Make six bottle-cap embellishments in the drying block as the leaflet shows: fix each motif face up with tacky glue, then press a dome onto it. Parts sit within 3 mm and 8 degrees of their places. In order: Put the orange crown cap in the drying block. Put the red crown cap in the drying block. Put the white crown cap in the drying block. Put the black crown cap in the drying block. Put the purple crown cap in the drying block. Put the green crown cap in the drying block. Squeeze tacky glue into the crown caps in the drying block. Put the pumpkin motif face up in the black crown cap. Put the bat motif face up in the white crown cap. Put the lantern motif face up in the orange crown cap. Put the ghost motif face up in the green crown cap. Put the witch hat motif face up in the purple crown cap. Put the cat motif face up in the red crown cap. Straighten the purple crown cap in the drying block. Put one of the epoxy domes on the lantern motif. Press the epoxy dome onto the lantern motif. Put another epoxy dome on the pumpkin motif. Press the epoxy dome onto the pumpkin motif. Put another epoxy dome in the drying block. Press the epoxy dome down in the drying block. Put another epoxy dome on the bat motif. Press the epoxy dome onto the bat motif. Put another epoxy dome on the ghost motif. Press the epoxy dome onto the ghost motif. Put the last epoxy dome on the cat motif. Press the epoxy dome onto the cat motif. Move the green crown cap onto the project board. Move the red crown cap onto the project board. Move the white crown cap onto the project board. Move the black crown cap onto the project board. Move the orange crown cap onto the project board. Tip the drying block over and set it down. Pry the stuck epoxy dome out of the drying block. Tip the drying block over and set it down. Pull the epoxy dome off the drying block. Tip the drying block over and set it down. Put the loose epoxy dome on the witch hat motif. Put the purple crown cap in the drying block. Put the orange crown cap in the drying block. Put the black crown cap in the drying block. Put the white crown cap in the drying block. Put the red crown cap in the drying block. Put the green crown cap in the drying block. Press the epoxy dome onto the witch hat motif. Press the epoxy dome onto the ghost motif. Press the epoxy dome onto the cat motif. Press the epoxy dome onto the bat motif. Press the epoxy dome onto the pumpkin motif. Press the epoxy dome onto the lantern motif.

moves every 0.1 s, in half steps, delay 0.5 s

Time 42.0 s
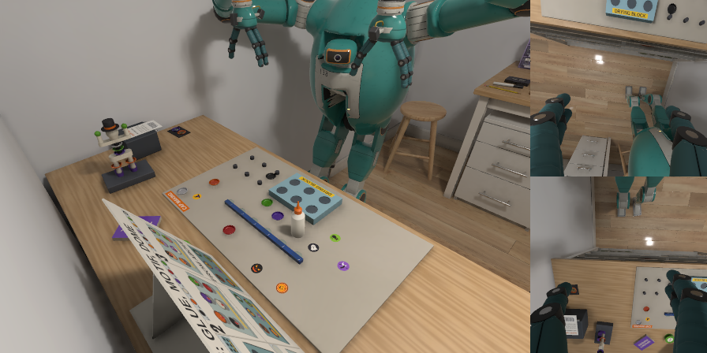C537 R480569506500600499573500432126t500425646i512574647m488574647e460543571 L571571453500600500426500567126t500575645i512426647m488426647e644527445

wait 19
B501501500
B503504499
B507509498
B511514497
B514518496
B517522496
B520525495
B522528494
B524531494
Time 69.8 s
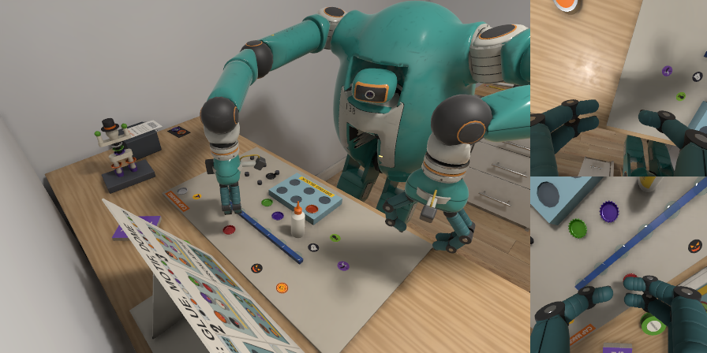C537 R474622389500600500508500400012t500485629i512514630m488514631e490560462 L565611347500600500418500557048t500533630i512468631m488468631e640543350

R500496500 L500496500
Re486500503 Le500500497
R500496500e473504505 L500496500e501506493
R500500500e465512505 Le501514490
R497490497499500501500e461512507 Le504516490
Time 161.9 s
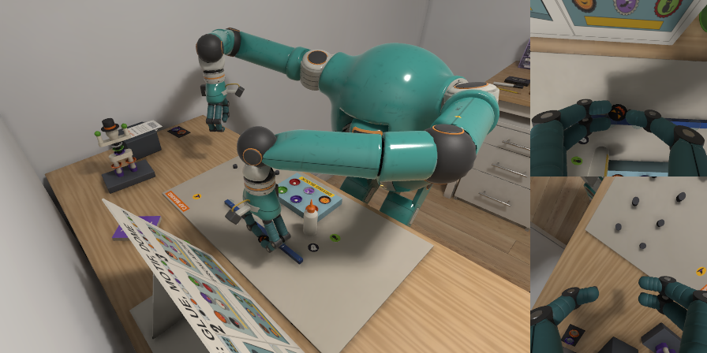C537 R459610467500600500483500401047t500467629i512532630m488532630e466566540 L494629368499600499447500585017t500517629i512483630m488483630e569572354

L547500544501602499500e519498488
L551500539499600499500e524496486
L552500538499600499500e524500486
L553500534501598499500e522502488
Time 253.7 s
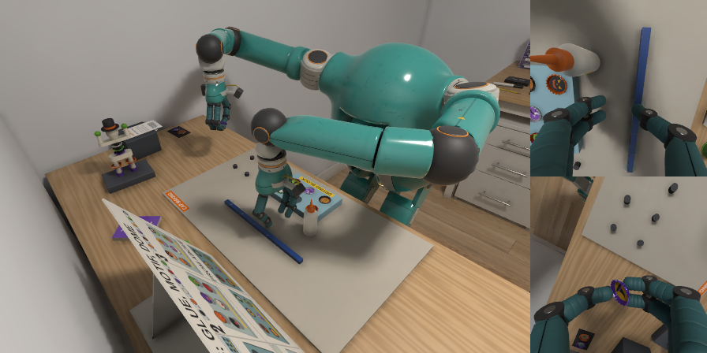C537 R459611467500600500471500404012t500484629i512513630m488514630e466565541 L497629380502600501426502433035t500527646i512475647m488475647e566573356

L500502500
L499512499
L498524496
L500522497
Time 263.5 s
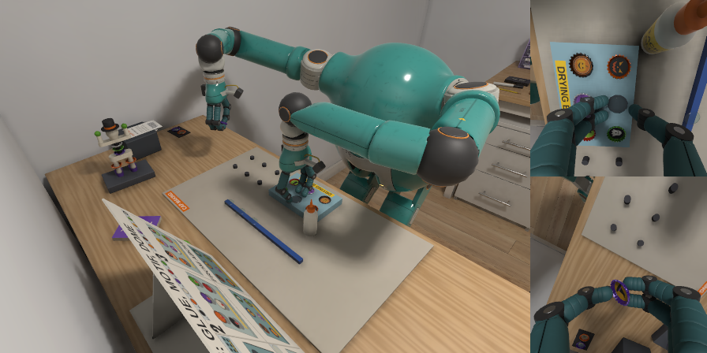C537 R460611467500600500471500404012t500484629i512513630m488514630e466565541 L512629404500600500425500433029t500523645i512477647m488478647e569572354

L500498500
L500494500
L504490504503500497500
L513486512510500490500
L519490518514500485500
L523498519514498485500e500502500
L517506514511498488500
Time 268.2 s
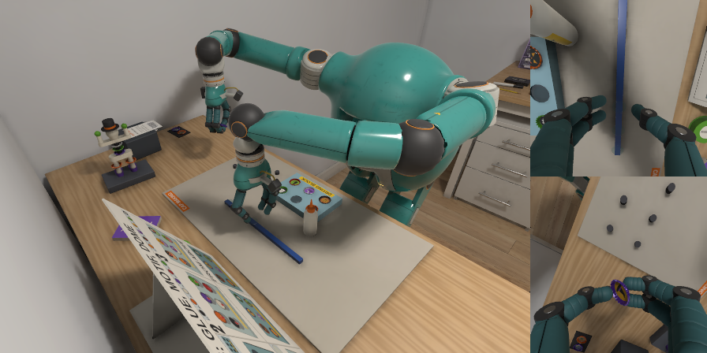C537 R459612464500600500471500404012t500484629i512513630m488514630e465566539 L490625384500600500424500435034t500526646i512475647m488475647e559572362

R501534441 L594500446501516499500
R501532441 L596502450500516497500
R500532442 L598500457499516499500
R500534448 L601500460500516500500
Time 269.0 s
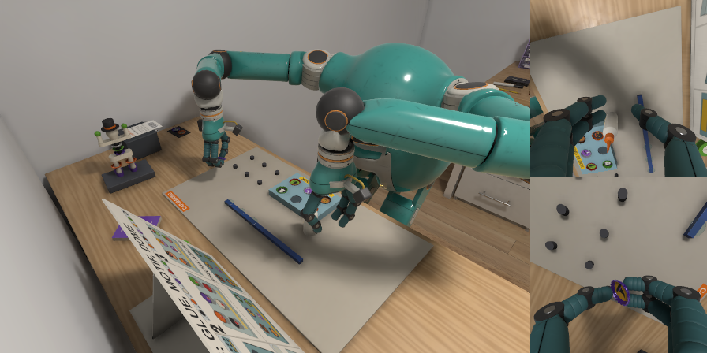C537 R459627437500600501471501404012t500484629i512513630m488514630e457578511 L532611357500600500410499457034t500526646i512475647m488475647e604565341

R500508500 L572500482500510500500
L543500489500506497500
L520500494
hold
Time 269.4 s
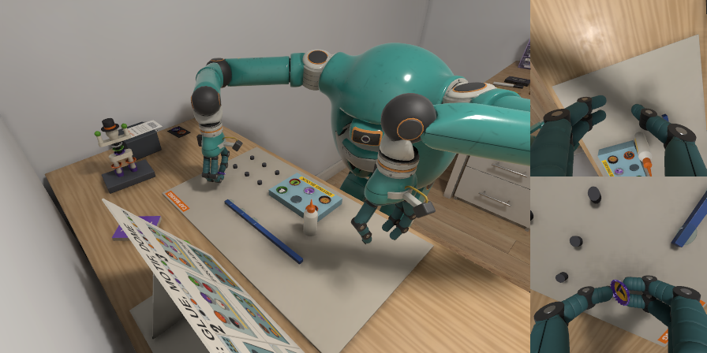C537 R459634431500600500471500404012t500484629i512513630m488514630e457582505 L554611350499600500405499468034t500526646i512475647m488475647e628564342

L500500500500500500500
hold
hold
R499506501
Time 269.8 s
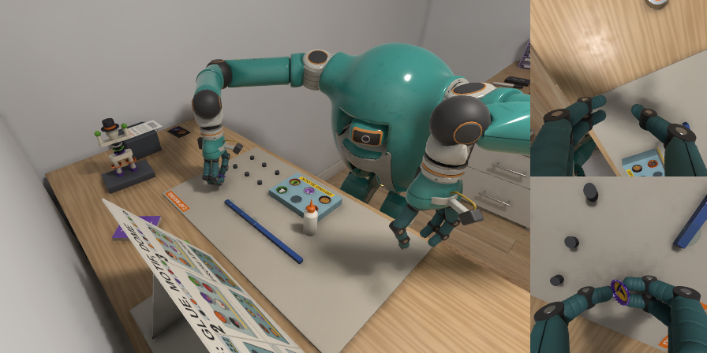C537 R459635431500600500471500404012t500484629i512513630m488514630e457582505 L565611347500600500404500473034t500526646i512475647m488475647e639563345

R499512501497500500500e500498506
R500514500
R500510500
R503510500
hold
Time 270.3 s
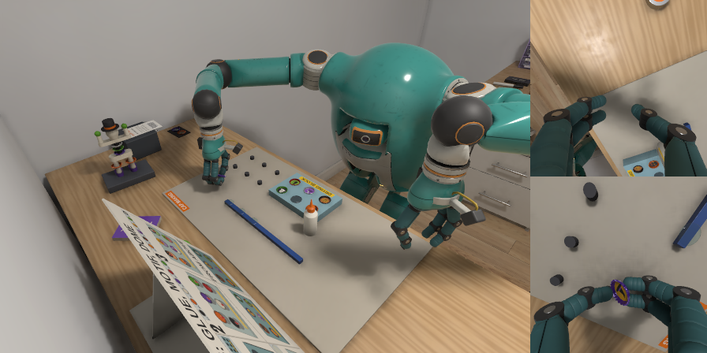C537 R459635431500600500471500404012t500484629i512513630m488514630e457583505 L566611347500600500404500473034t500526646i512475647m488475647e640563345

R500502500
hold
hold
hold
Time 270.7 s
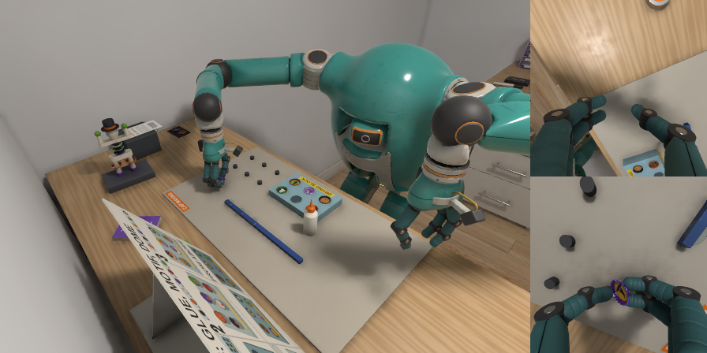C537 R459637431500600499471499404012t500484629i512513630m488514630e457583506 L566611347500600500404500473034t500526646i512475647m488475647e640562345

Rt500499500i500502500m500502500
Rt500492502i500509501m500508501
Rt500485501i500516501m500516501
Rt500484501i500516500m500516500
hold
Ri500506499
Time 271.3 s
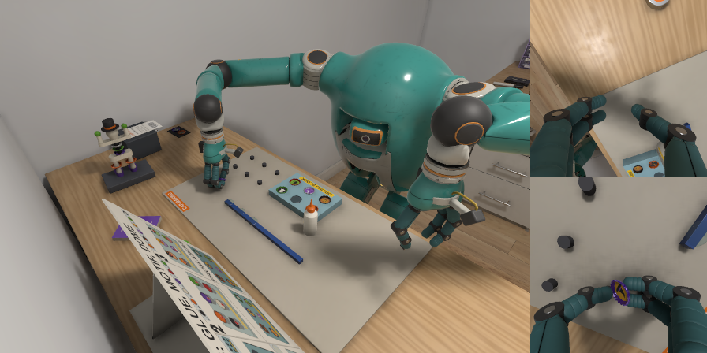C537 R459638431500600499471499404012t500484629i512513630m488514630e457583506 L566611347500600500404500473034t500526646i512475647m488475647e640562345

hold
R499500499
R500500497t500500499
R498500496
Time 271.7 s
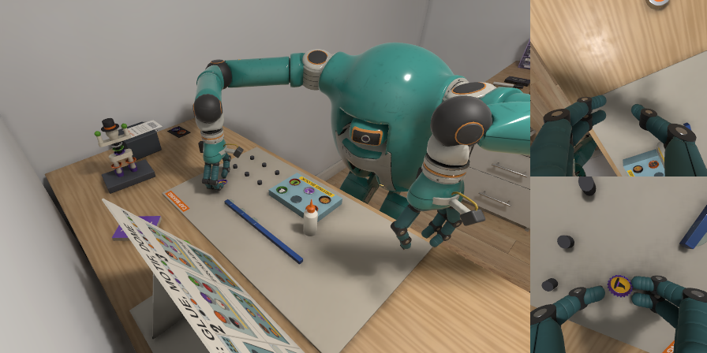C537 R459638431500600499471499404041t500470630i512528631m488528631e457583506 L566611347500600500404500473034t500526646i512475647m488475647e640562345

R498500496
hold
R500500497
hold
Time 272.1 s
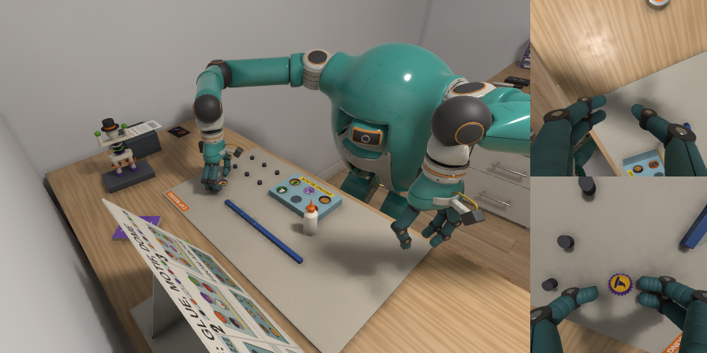C537 R459638431500600499471499404048t500466630i512532630m488532631e457583506 L566611347500600500404500473034t500526646i512475647m488475647e640562345

hold
hold
R500490500t500496505i500504505m500504505
R500480500
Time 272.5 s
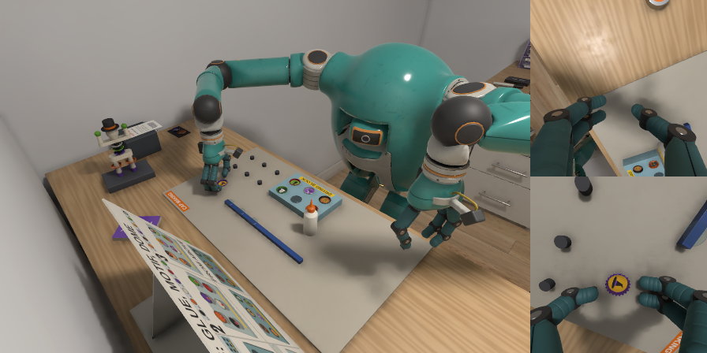C537 R459638430500600499471499404048t500467629i512532630m488532631e457583505 L566611347500600500404500473034t500526646i512475647m488475647e640562345

R499470501
R499466501i500501502
R500468500t500500501
R503472497
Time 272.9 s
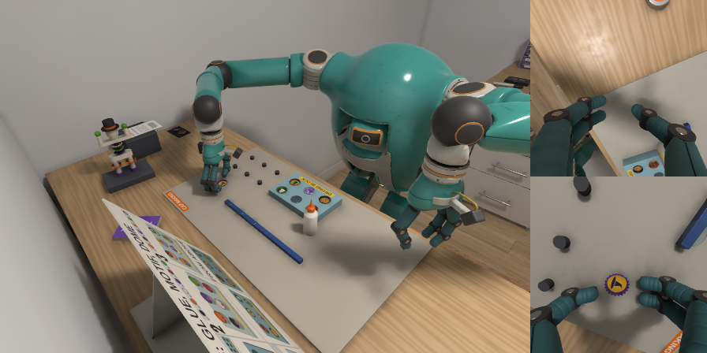C537 R459637430500600499471499404050t500466630i512533631m488533632e457583505 L566611347500600500404500473034t500526646i512475647m488475647e640562345

R514474491501504499500
R532476481501510499500
R558484464501518501500
R582496451501526501500e508496436
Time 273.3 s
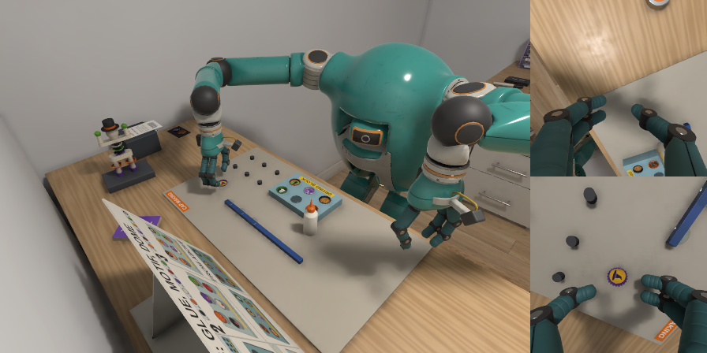C537 R459630430500600499471499404056t500463635i512536636m488536635e457580505 L566611347500600500404500473034t500526646i512475647m488475647e640562345

R594500443500530500500e512500426
R600500440500532500500e517500420
R601500441500532500500
R600498440500532500500
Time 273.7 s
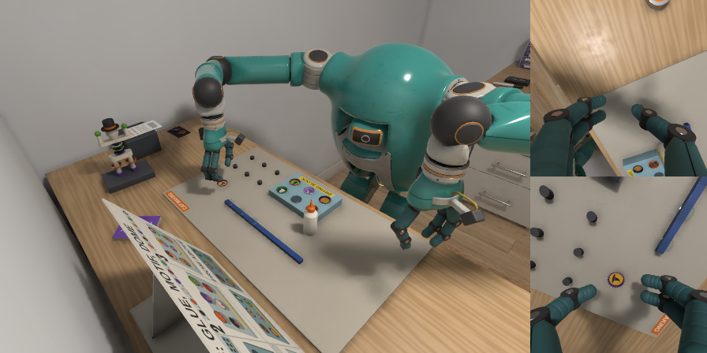C537 R466625426500600500464500407056t500463635i512536636m488536635e457579499 L566611347500600500404500473034t500526646i512475647m488475647e640562345

R597500443501530499500
R590500448500528500500
R568500460499522499500
R542500476499514499500
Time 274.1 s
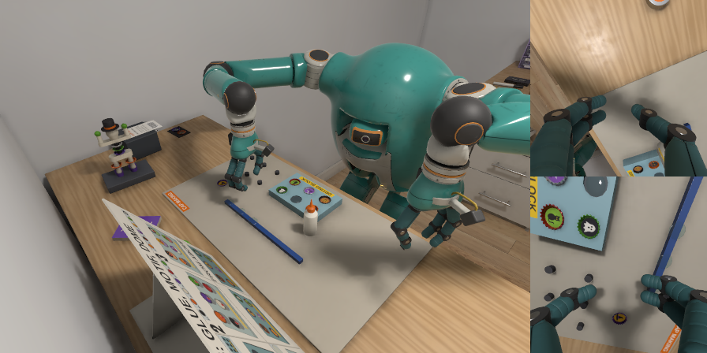C537 R487625413500600500443500418056t500463635i512536636m488536635e461578482 L566611347500600500404500473034t500526646i512475647m488475647e640562345

R519500488
hold
hold
R499500501500500500500
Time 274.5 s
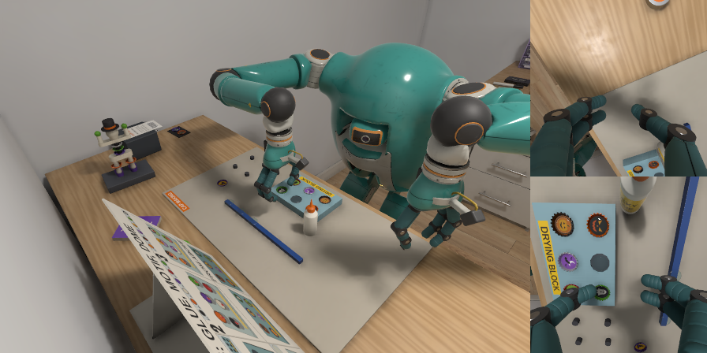C537 R506625401500600500427500431056t500463635i512536636m488536635e469579465 L566611347500600500404500473034t500526646i512475647m488475647e640563345

R499502501
R503512503
R506522505
R504522504
R500518500e499502501
